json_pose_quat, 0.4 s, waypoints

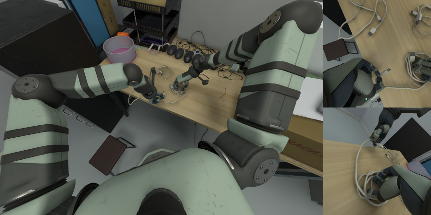R 464 -265 763, -8 5 -100, 35 93 2, 24, tips 13 21 104, 17 58 105, 4 58 105, -11 53 102. L 414 -140 792, -15 -81 -57, -33 -51 80, 0, tips 14 -31 91, 17 -43 92, 5 -37 53, -8 -37 47. Camera 115 -24 1283, 45 -16 -88, -33 -94 0
{"right": {"position": [0.464, -0.265, 0.763], "rotation": [0.043, -0.180, -0.983, -0.016], "gripper": 0.024, "thumb": [0.013, 0.021, 0.104], "index": [0.017, 0.058, 0.105], "middle": [0.004, 0.058, 0.105], "ring": [-0.011, 0.053, 0.102]}, "left": {"position": [0.414, -0.140, 0.792], "rotation": [0.463, 0.868, -0.182, 0.013], "gripper": 0.000, "thumb": [0.014, -0.031, 0.091], "index": [0.017, -0.043, 0.092], "middle": [0.005, -0.037, 0.053], "ring": [-0.008, -0.037, 0.047]}}

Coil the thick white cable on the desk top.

{"right": {"position": [0.463, -0.261, 0.763], "rotation": [0.045, 0.025, -0.999, -0.008], "index": [0.018, 0.058, 0.105]}, "left": {"position": [0.413, -0.144, 0.789], "rotation": [0.455, 0.872, -0.179, 0.015], "thumb": [0.015, -0.039, 0.087], "index": [0.017, -0.035, 0.087], "middle": [0.005, -0.038, 0.053]}}
